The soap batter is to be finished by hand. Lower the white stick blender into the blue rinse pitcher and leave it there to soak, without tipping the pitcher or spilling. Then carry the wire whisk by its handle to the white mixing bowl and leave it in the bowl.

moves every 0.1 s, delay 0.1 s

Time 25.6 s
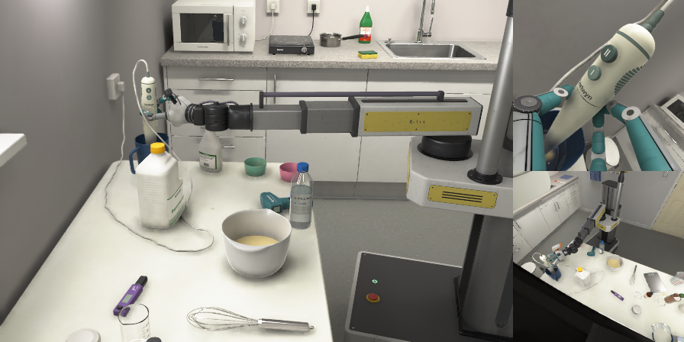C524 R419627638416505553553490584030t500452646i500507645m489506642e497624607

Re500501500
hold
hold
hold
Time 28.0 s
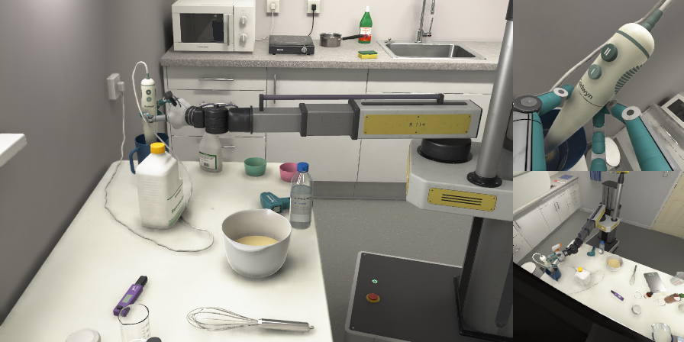C524 R419628638416505553553490584030t500452646i500508645m489506641e497625607

hold
hold
hold
hold
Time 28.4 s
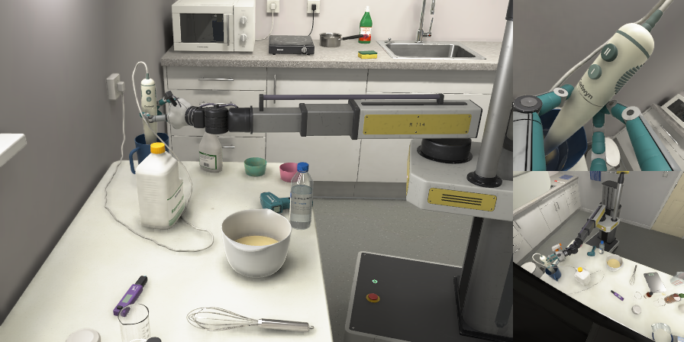C524 R419628638416505553553490584030t500452646i500508645m489506641e497625607

hold
hold
hold
hold
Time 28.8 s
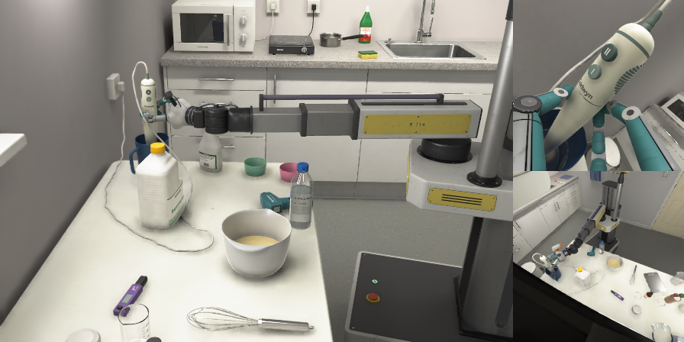C524 R419628638416505553553490584030t500452646i500508645m489506641e497625607

hold
hold
hold
hold
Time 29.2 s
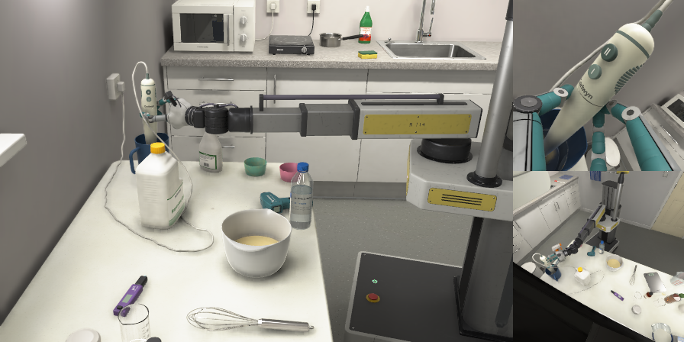C524 R419628638416505553553490584030t500452646i500508645m489506641e497625607

Ri473479471
R500501500t500530493i480481479m517490489
Rt500515498i506496497m495502501
R500501500501500500500t500498501i538514503m471517506
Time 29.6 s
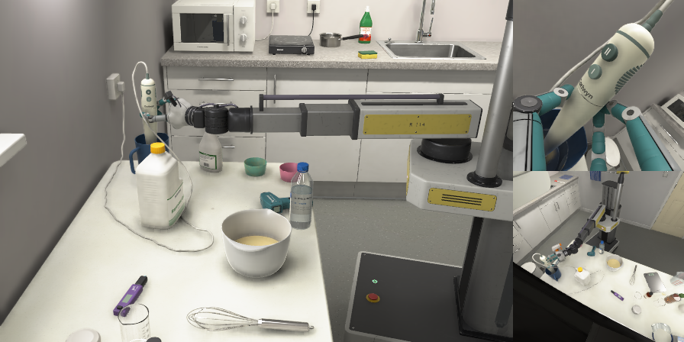C524 R419628638416505553553490584030t500452646i500508645m489507642e497625607

Rt500492500i541519502m463520505
Rt500490500i545518501m462520502
Rt500491499i529513497m482510499
Rt500495500i512504498m494503499
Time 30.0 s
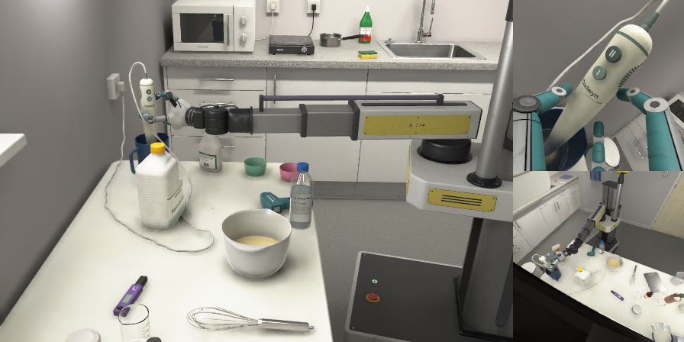C524 R419628638416505554553490584082t500446647i537524648m457525647e497625607

Rt500497500i502500500m501500500
R504500497
R511500493500499500500
R519499489500498500500t500501500
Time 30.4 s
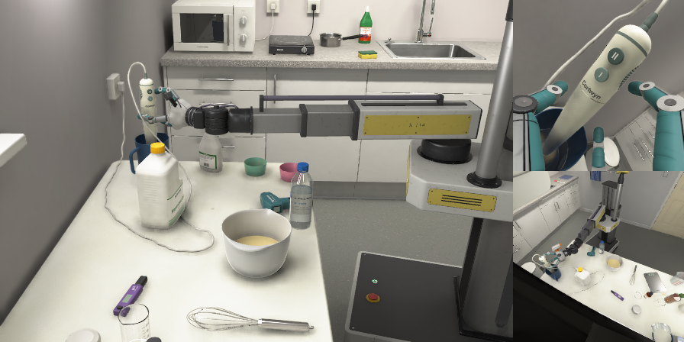C524 R420628637416505554553489584098t500442646i549528646m452528646e497625607

R525499486500498500500
R528500484500498499500t500502500
R528500485500497499500
R523500488t500501500
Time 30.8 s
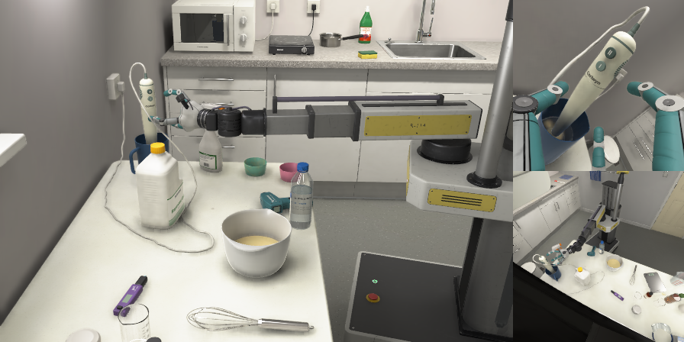C524 R430628632414505551550489586096t500443646i548527647m452528646e508625603

R518499491t500501500
R510500494500499500500
R504500498
hold
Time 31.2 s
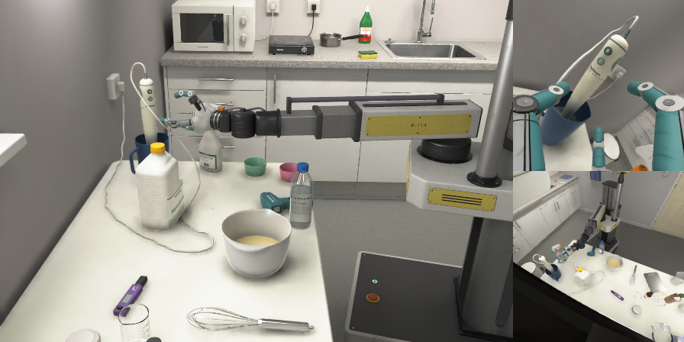C524 R438628628413505549548489587095t500445646i548527647m452528646e517625601

hold
hold
hold
hold
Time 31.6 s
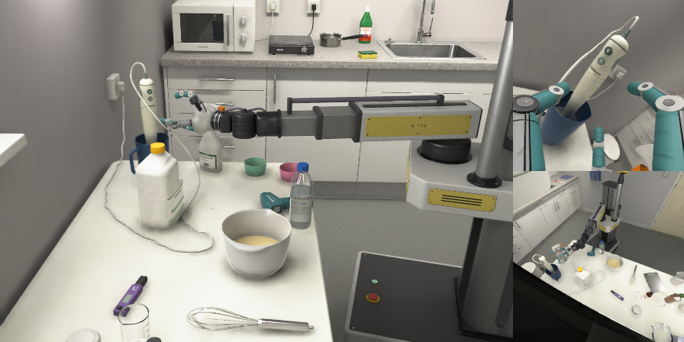C524 R438628627413505549548489587095t500445646i548527647m452528646e517625601

R500499500
R500495500e500494500
R500488500e500486500
R501479500e501481500
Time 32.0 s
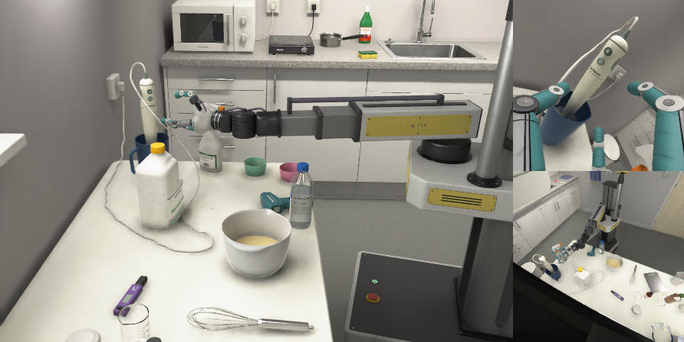C524 R438628628413505549548489587095t500445646i548527647m452528646e517625601

R501474500e501478500
R500471500e500477500
R500473500499500499500e500478500
R500476500e500478500
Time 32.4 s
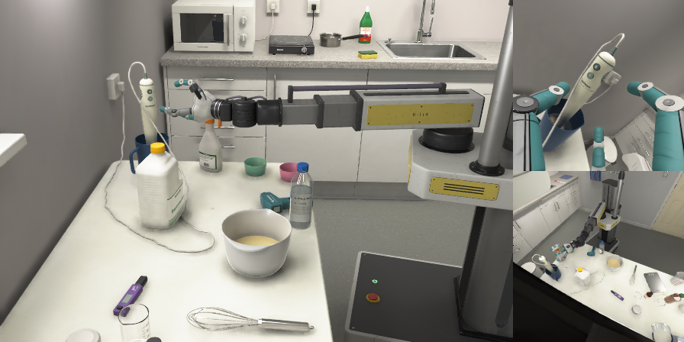C524 R438619627413504549548489587095t500445646i548527647m452528646e517615601

R500476500e500478500
R500475500e500478500
R500477500e500478500
R500483500e500479500
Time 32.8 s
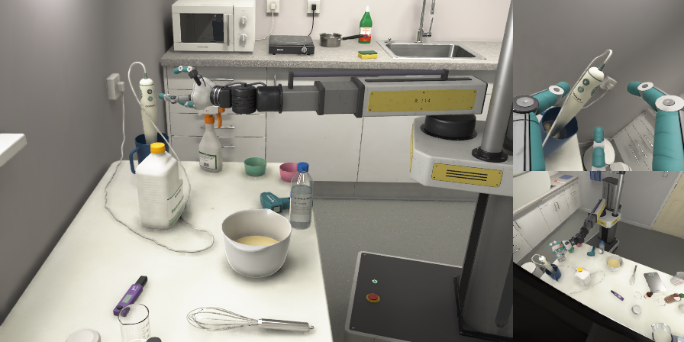C524 R438608627413504549548489587095t500445646i548527647m452528646e517605601

R500491500
hold
hold
hold
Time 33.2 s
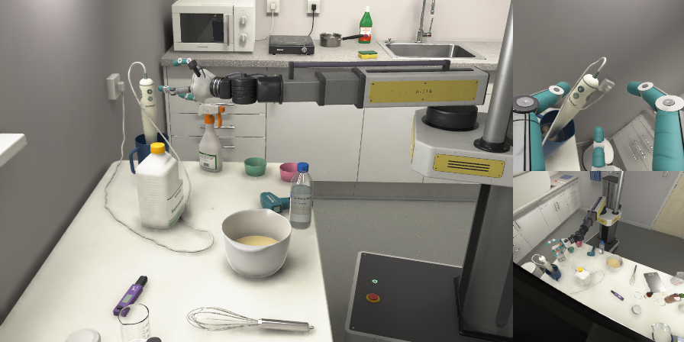C524 R438603627413505549548489587095t500445646i548527647m452528646e517600601

hold
hold
hold
hold
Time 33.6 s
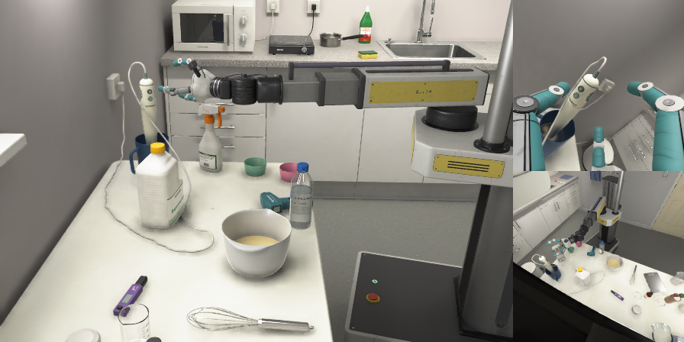C524 R438603627413505549548489587095t500445646i548527647m452528646e517600601

hold
hold
hold
hold
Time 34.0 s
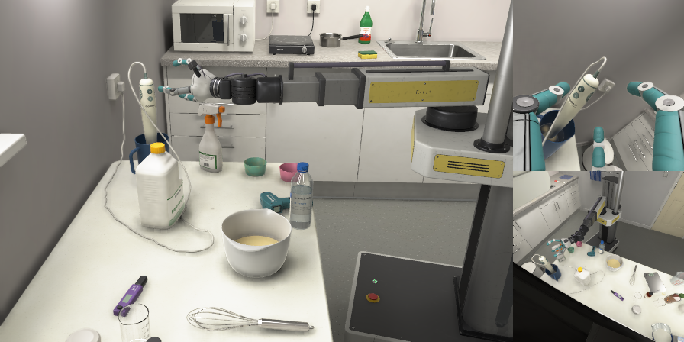C524 R438603627413505549548489587095t500445646i548527647m452528646e517600601

hold
hold
hold
hold
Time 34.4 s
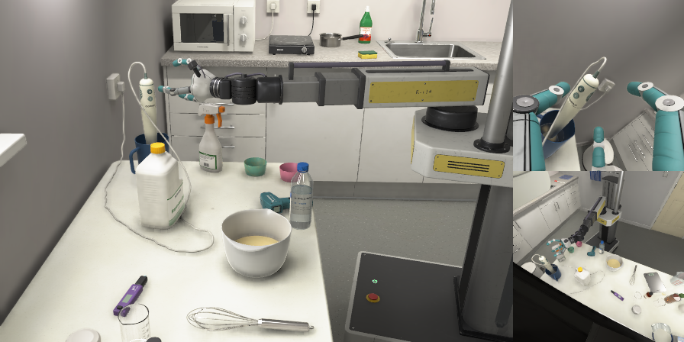C524 R438603627413505549548489587095t500445646i548527647m452528646e517600601

hold
hold
hold
hold
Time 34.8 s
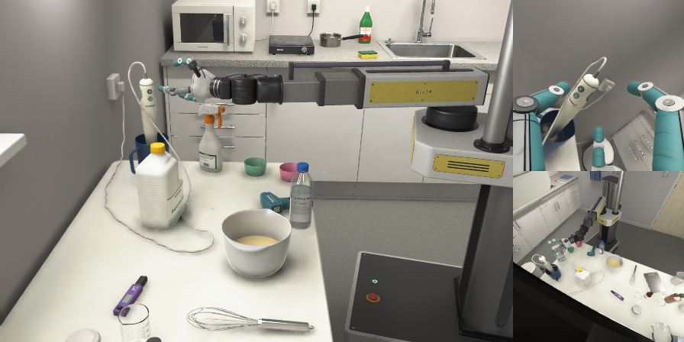C524 R438603627413505549548489587095t500445646i548527647m452528646e517600601

hold
hold
hold
hold
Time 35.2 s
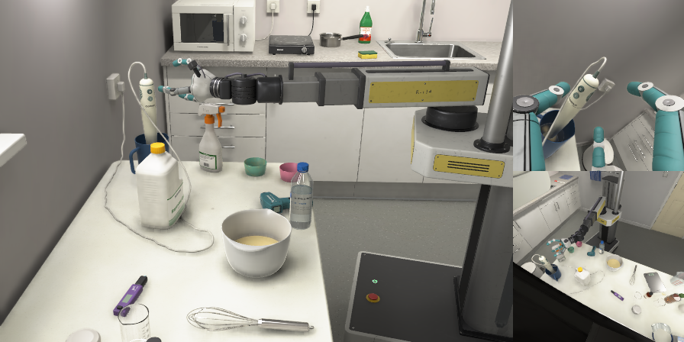C524 R438603627413505549548489587095t500445646i548527647m452528646e517600601

hold
hold
hold
hold
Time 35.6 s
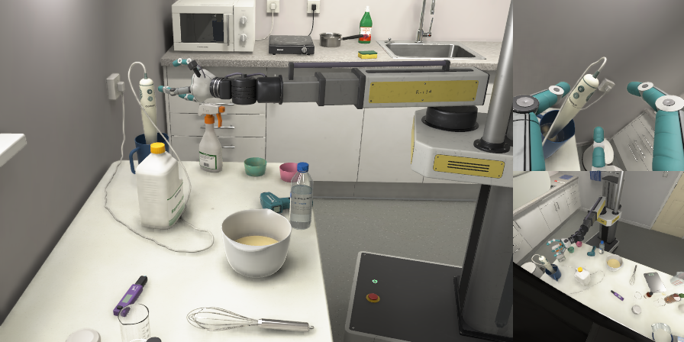C524 R438603627413505549548489587095t500445646i548527647m452528646e517600601

hold
hold
hold
hold
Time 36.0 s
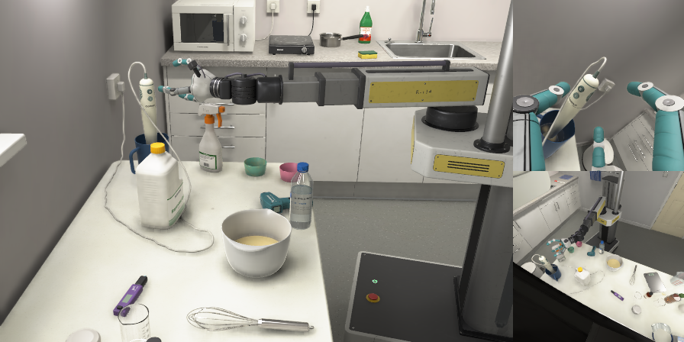C524 R438603627413505549548489587095t500445646i548527647m452528646e517600601

hold
hold
hold
hold
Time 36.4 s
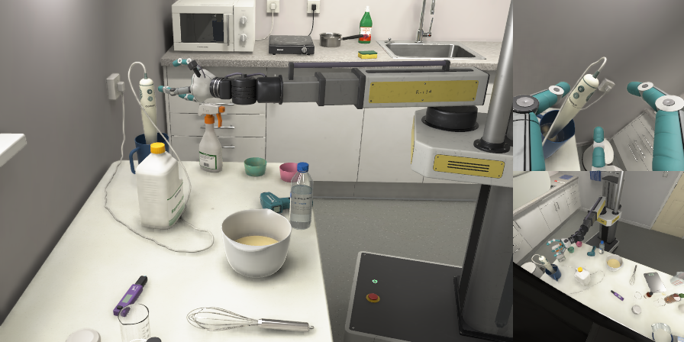C524 R438603627413505549548489587095t500445646i548527647m452528646e517600601

R503500493502497499500
R508501485504495497500
R513501477506492496500
R515502470508490495500
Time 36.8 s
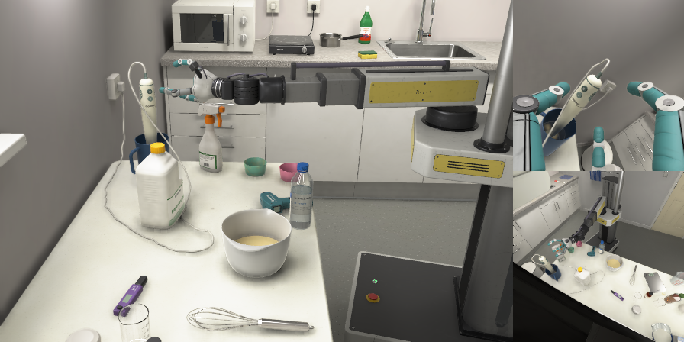C524 R439603625412505546546487588095t500445646i548527647m452528646e519600600

R517503465510488494500
R518505461511487493500
R519505458512487493500
R519505457512487494500
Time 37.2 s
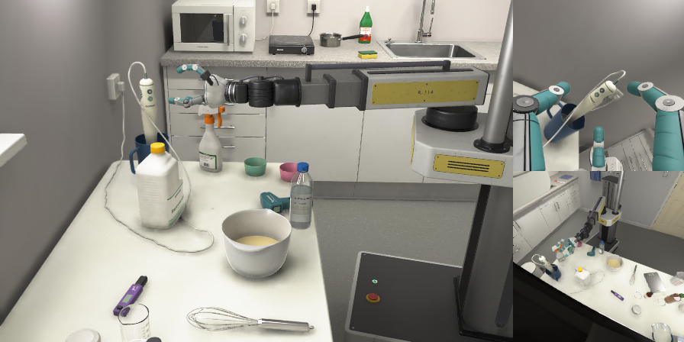C524 R447605609405508531527470591095t500445646i548527647m452528646e530600595

R519506457512486494500
R519507457513486494500
R519507456513487494500
R518507456513487495500
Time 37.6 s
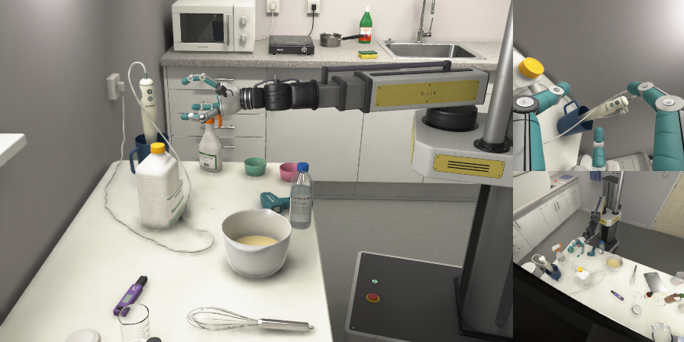C524 R455608590402512514506451587095t500445646i548527647m452528646e540600588

R517507456513487495500
R517507456513487496500
R518508455513487496500
R518509455514486496500
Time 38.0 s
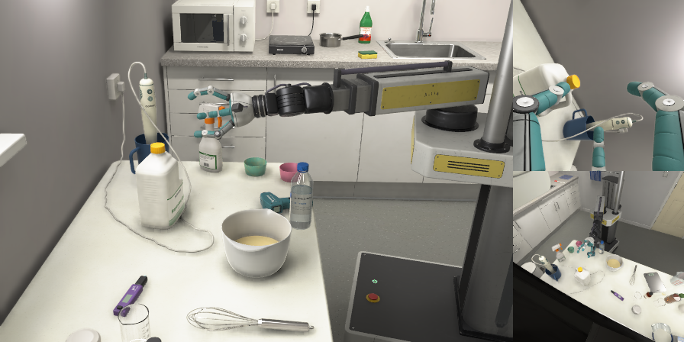C524 R463611570401517498487435575095t500445646i548527647m452528646e548600580

R517509455514486497500
R517509456513486497500
R517509456513486497500
R517509456513486498500
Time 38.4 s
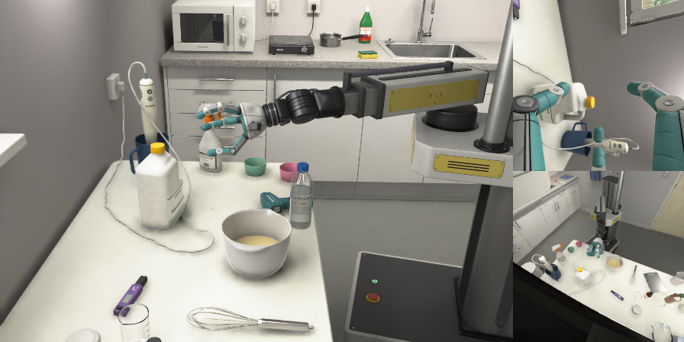C524 R471615550404523483471423556095t500445646i548527647m452528646e553600572

R517510456513486498500
R518510456513486498500
R518510456513485499500
R518510457513485499500t500501500i498499500m502499500
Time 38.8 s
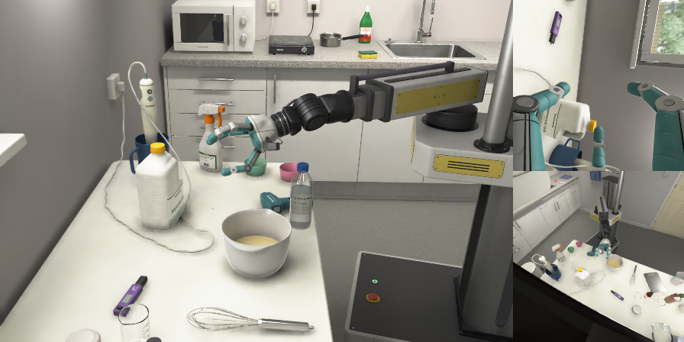C524 R478618533409530471461416536095t500445646i548527647m452528646e556600563

R518510458513485499500i497498500m504498500
R519510458512485500500t500509499i487493499m513492499
R519511459512485500500t500502500i498499500m502498500
R518512460512485500500t500503500i499499500m501499500
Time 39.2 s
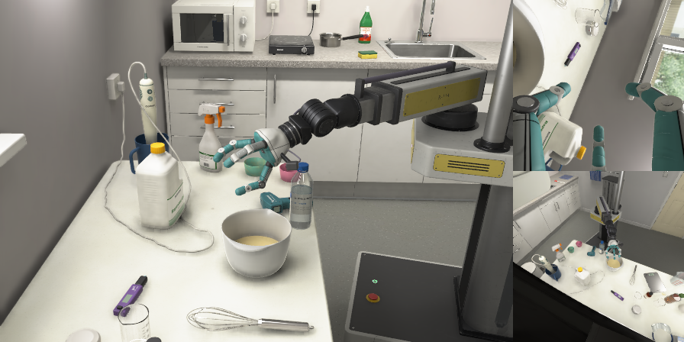C524 R488623512418538457455411507087t500447646i544525647m456526646e558600554

R517512461512484499500t500501501
R517512462512484499500i498499500m501499500
R516513464512484499500t500501500i498499500
R516513465511484499500t500506499i491495499m509495499
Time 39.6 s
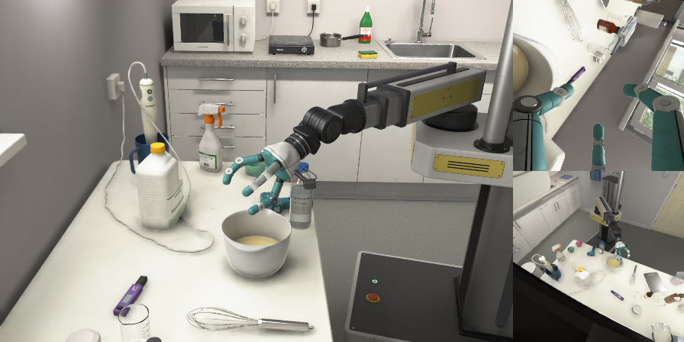C524 R495628497428546448456412484082t500451647i543524647m458524646e558600544

R515515467511485499500t500501500i499500500m501500500
R515515469511485499500t500504500i497499500m503499500
R514515471511484499500t500504500i495498500m504498500
R513516472511484499500t500511499i487492498m513492498
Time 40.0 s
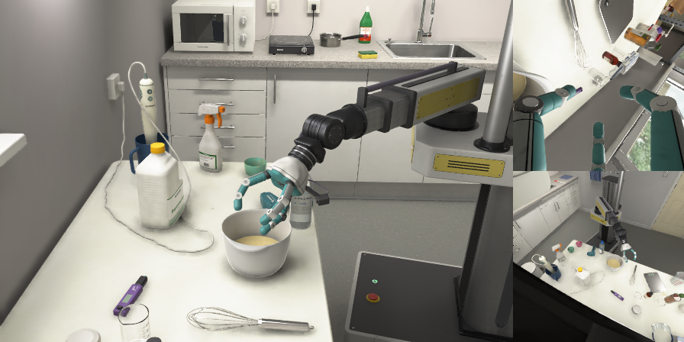C524 R502634482441556442461417460073t500454646i538522646m462522646e556600534

R512516474511484498500t500502500i500500501m500500501
R512516476511485497500i504502501
R512515478511485497500
R511515480512485497500t500498500i503502500
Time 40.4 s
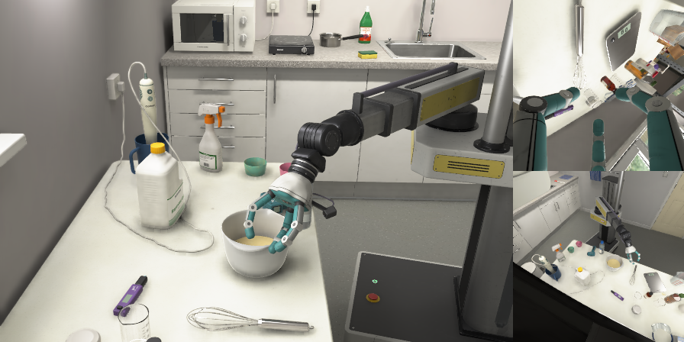C524 R509642469458568440473428437064t500459646i534520647m466520647e552600524

R509516483512485496500
R509515485511485495500
R508515488511485495500
R507514490511486495500
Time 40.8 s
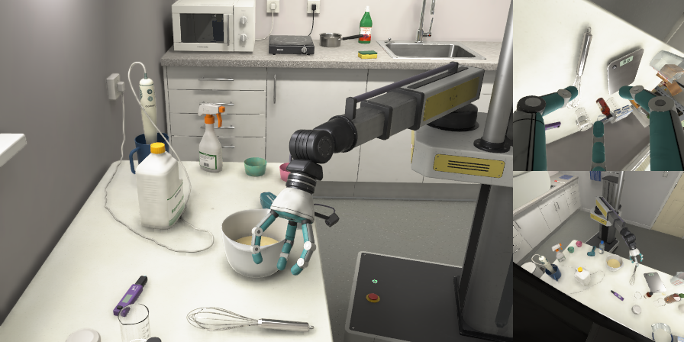C524 R514648462473579445484440422069t500457646i537521647m463522647e547600513

R505512492510488496500
R504509495508491496500
R503506497506493497500
R502505499504495498500
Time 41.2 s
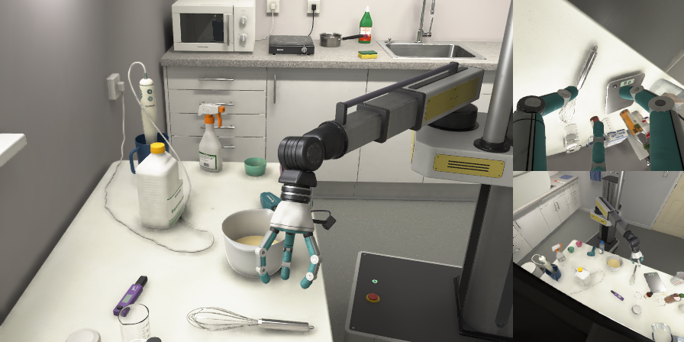C524 R517654458488588454496453412070t500457646i537522647m463522647e540600505

hold
hold
hold
hold
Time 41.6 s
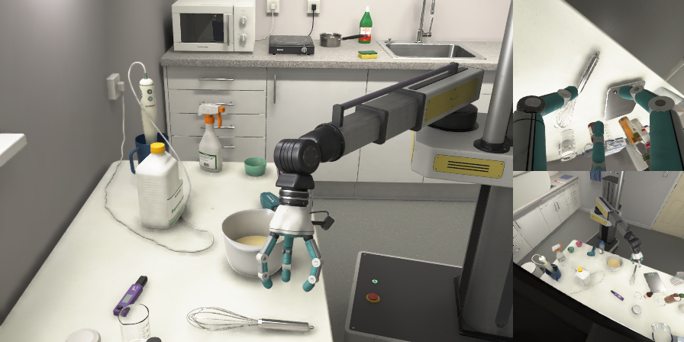C524 R518656458493590458501458409070t500457646i537522647m463522647e539600503

hold
hold
hold
hold
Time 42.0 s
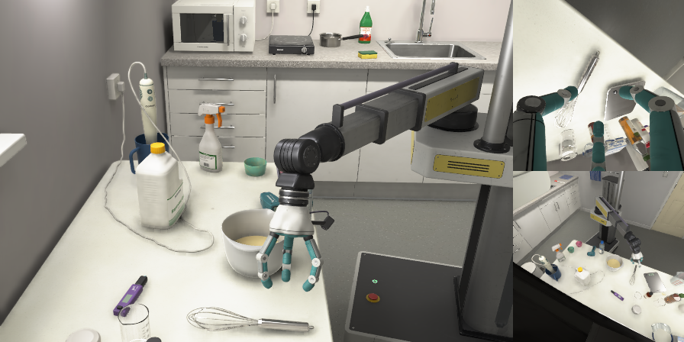C524 R518656458493590458500458409070t500457646i537522647m463522647e539600503

hold
hold
hold
hold
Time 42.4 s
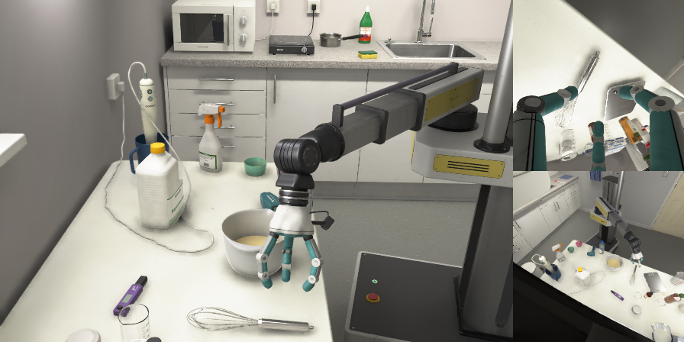C524 R518656458493590458500458409070t500457646i537522647m463522647e539600503

hold
hold
hold
hold
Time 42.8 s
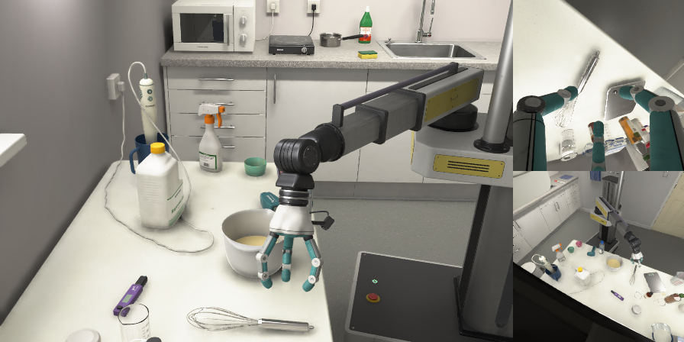C524 R518656458493590458500458409070t500457646i537522647m463522647e539600503

hold
hold
hold
hold
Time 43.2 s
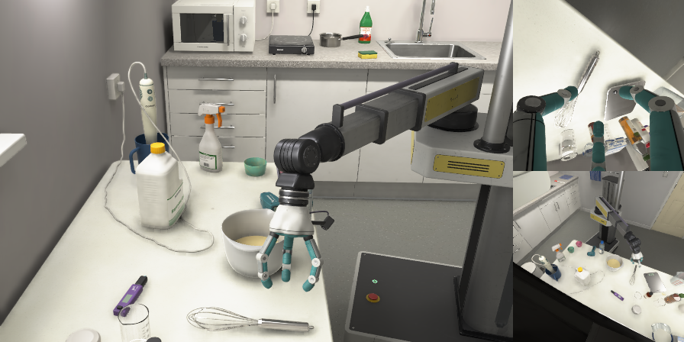C524 R518656458493590458500458409070t500457646i537522647m463522647e539600503

hold
hold
hold
hold
